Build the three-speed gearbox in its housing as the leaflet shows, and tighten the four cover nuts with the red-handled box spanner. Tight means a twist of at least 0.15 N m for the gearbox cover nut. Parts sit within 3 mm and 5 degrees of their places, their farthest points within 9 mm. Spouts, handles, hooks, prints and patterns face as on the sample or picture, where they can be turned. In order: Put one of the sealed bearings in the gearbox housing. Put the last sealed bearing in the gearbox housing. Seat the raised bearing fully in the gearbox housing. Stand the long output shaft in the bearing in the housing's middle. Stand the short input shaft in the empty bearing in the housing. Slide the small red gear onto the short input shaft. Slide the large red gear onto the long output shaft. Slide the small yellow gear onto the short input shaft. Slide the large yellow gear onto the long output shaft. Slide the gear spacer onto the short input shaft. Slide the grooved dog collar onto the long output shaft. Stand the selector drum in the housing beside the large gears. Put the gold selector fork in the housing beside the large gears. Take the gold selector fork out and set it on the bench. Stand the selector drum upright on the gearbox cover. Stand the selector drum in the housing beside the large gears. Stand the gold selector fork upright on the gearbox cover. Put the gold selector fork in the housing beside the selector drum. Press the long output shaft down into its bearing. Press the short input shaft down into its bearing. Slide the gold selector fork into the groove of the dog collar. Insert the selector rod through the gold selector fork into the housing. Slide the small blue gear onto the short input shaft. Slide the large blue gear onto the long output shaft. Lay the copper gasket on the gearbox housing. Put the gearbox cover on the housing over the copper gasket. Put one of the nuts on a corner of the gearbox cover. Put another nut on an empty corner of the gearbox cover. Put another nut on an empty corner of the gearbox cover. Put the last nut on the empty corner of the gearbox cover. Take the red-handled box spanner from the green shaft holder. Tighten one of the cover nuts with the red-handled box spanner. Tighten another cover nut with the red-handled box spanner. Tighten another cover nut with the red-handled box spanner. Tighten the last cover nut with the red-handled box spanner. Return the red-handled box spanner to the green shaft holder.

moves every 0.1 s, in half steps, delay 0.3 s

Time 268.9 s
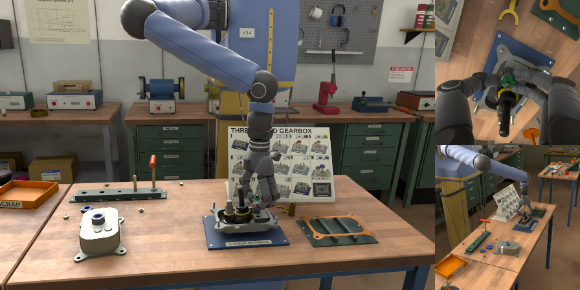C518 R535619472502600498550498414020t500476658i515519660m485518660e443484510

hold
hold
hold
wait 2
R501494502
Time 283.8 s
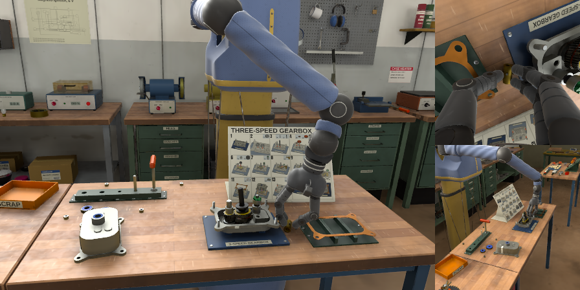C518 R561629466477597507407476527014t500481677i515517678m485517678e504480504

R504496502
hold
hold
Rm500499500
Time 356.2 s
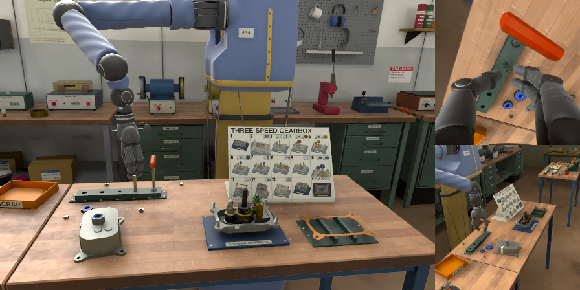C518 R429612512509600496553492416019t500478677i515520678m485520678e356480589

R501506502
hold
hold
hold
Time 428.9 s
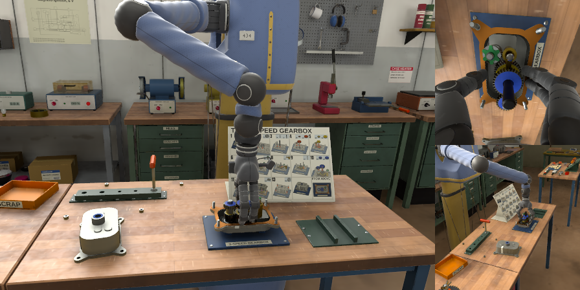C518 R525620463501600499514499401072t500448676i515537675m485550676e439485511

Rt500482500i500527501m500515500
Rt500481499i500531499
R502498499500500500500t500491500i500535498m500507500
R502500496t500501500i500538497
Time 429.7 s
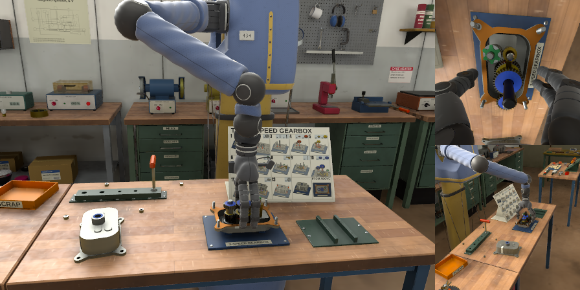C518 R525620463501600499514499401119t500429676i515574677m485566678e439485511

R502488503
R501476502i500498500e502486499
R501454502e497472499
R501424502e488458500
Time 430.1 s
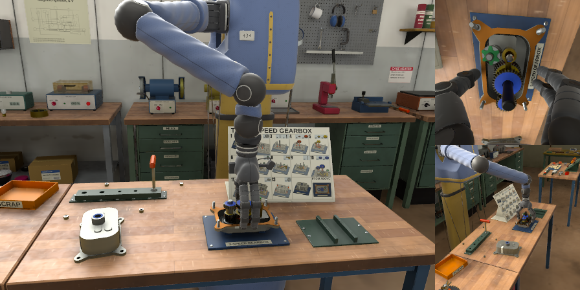C518 R525620463501600499514499401112t500433676i515568678m485566678e439485511

R497414502500498500500e483454504
R486418500500494500500
R458444494500482500500
R420484490503466501500
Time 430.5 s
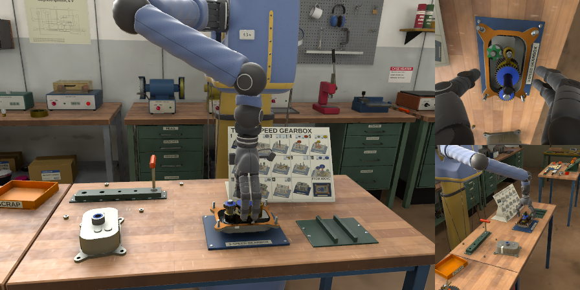C518 R525611463501600499514499401111t500432676i515566678m485566678e437479511

R392504484503454501500e439482527
R382510483501444502500
R382512483499438503500
R383514485500434500500e442492532
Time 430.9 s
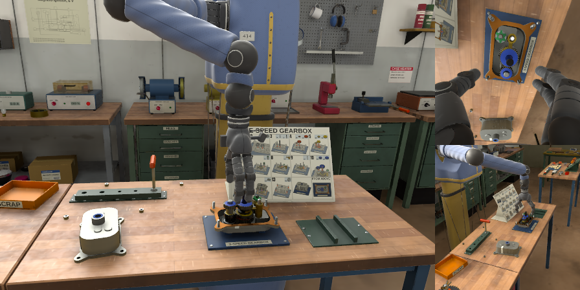C518 R515600462501600499528499404111t500432676i515566678m485566678e428471515

R381510482500430500500e447482532
R382508483499428503500e458482527
R379508483499426503500e462482527
R382508483501428502500e466486524
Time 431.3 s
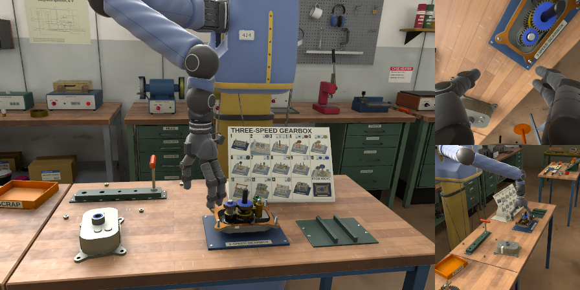C518 R489604457501600500568499426111t500432676i515566678m485566678e415467522

R379510483499430503500e467488523
R384508482498434501500e474488519
R380512484498438501500e467512523
R381510482498444501500e456550531
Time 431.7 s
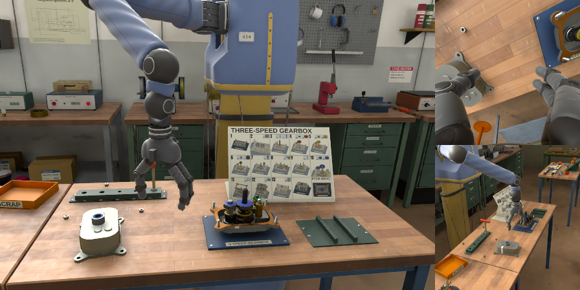C518 R463606453501600501596499472111t500432676i515566678m485566678e405463528

R391518487499458503500e455570529
R412526490499474503500e478554514
R445526493499488503500e497536499
R478522500e503528493
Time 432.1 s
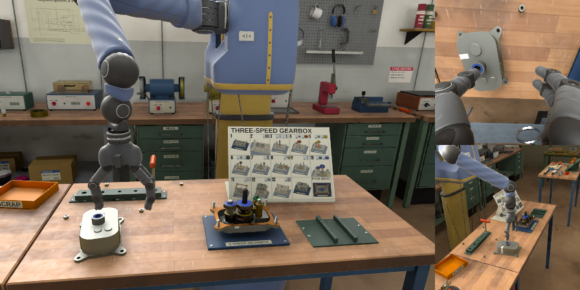C518 R437609449501600500598499519111t500432676i515566678m485566678e397465535

R500508500498500501500e506512491
hold
hold
hold
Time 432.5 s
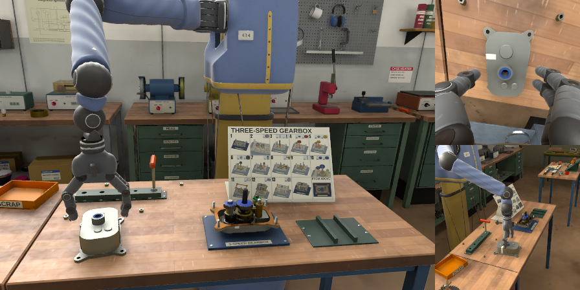C518 R423615447501600501595499530111t500432676i515566678m485566678e393473537

hold
hold
hold
hold
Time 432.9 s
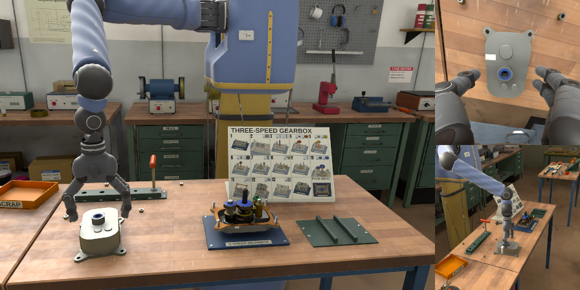C518 R423616447500600500595500530111t500432676i515566678m485566678e393473537

hold
hold
R502494503
hold
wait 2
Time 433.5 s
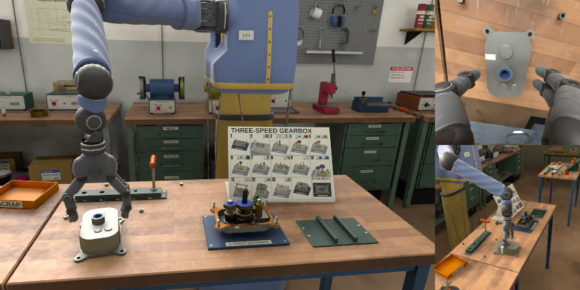C518 R423616447500600500595500530111t500432676i515566678m485566678e393473537

R504508502
R502520503
R502530503
R501534502
R502532503
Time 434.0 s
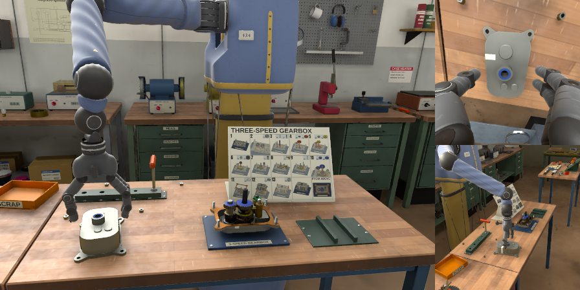C518 R423616447500600500595500530111t500432676i515566678m485566678e393473537

R500524504
R501512502
R501506502
R502500503
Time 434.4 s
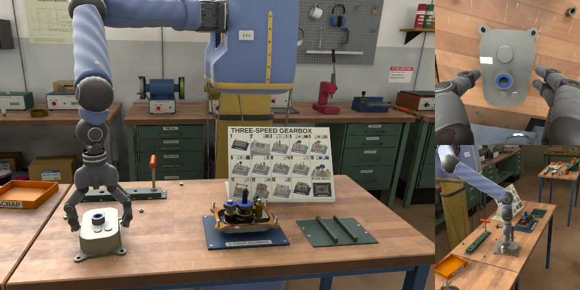C518 R423624447500600501595500530111t500432676i515566678m485566678e395478536

hold
hold
hold
Rt500505500i500495500m500494500
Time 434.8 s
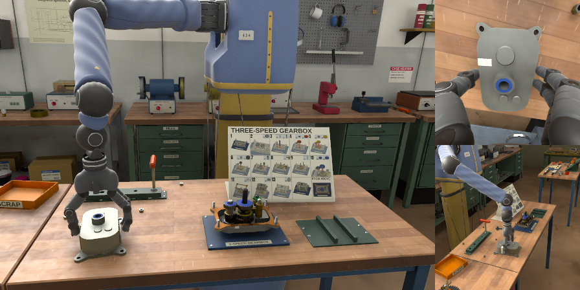C518 R423627447500600500595500530111t500432676i515566678m485566678e395479535

hold
Ri500495500
Rt500502500i500495500m500494500
Rt500502500i500495500m500495500
Rt500502500i500495500m500494500
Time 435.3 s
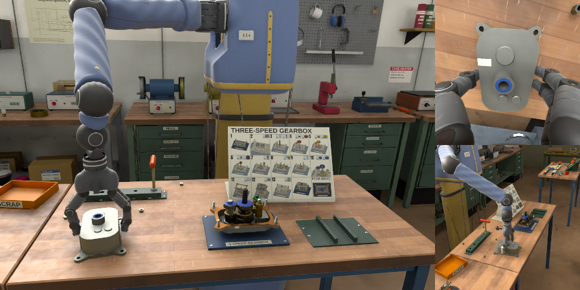C518 R423627447500600500595500530103t500436676i515562678m485561678e395479535

Rt500504500i500495500m500495500
Rt500499500i500495500m500495500
Rt500500501i500499500m500499500
Rt500513500i500491500m500491500
Rt500527498i500483499m500482499
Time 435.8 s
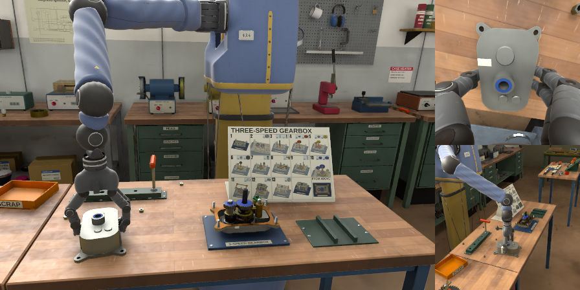C518 R423627447500600500595500530095t500438676i515556678m485556678e395479535

Rt500536495i500475497m500474497
Ri500475497
Rt500536495i500472497m500471497
hold
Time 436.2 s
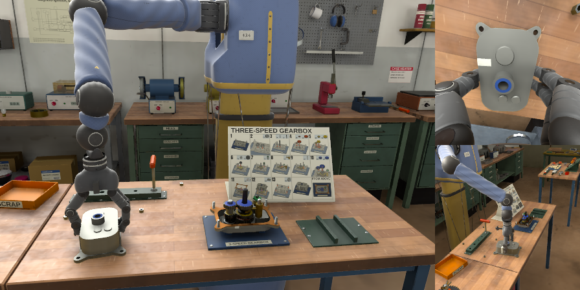C518 R423627447500600500595500530092t500440676i515554678m485554678e395479535

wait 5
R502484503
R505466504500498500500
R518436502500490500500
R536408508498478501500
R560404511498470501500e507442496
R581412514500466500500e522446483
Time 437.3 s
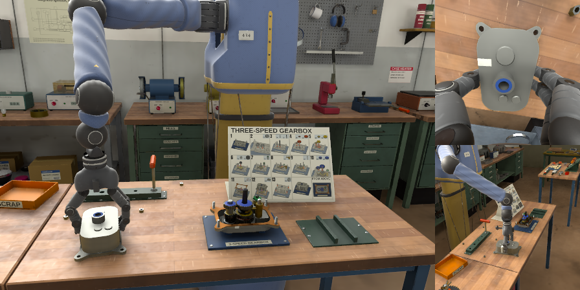C518 R423625447501600500595499531091t500441676i515554678m485554678e395478536

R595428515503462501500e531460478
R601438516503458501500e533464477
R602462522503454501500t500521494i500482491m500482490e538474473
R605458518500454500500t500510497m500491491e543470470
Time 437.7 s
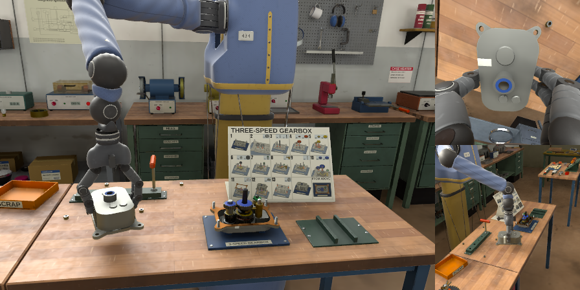C518 R435607449500600499587500549091t500441676i515554678m485554678e394466537

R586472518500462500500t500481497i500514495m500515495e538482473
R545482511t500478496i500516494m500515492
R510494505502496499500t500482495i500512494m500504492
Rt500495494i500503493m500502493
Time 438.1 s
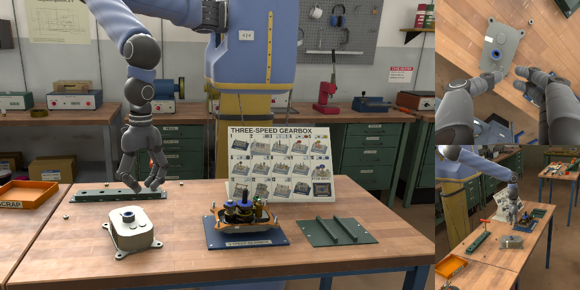C518 R456597452500600500566500575017t500481670i515521670m485520669e401458532

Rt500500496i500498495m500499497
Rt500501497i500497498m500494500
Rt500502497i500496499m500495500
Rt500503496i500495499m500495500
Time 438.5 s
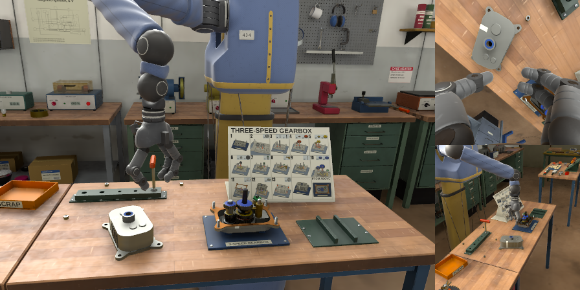C518 R461595454500600500560500580049t500461665i515535663m485530661e403456531

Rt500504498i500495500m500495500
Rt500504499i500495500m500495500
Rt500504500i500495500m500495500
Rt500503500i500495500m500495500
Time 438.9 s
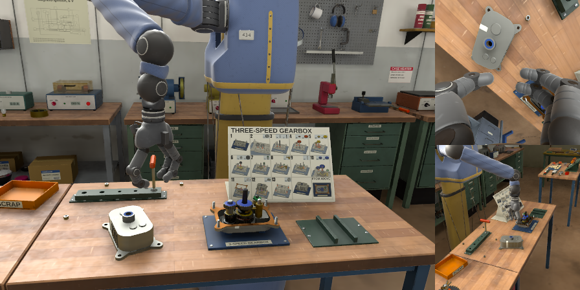C518 R462595453500600500560500580043t500463660i515531660m485527660e403456531

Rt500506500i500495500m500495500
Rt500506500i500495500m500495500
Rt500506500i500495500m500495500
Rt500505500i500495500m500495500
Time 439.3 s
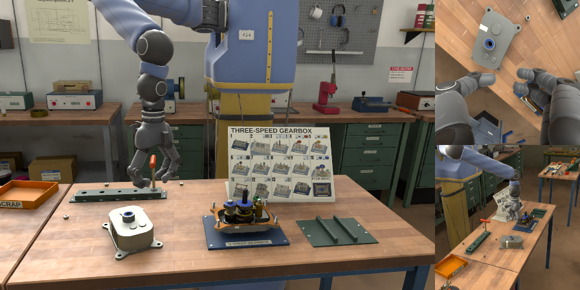C518 R461595454500600500560500580033t500468659i515525660m485521660e403456531

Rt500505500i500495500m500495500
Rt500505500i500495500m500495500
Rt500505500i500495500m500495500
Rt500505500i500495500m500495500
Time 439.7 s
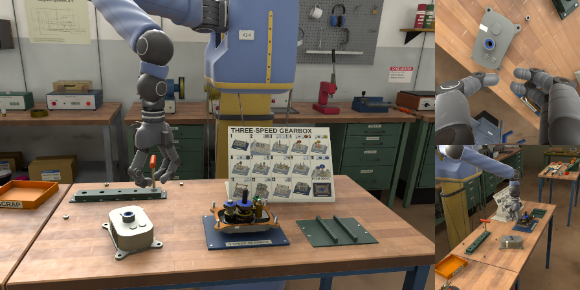C518 R461595454500600500560500580020t500475659i515519660m485515660e403456531

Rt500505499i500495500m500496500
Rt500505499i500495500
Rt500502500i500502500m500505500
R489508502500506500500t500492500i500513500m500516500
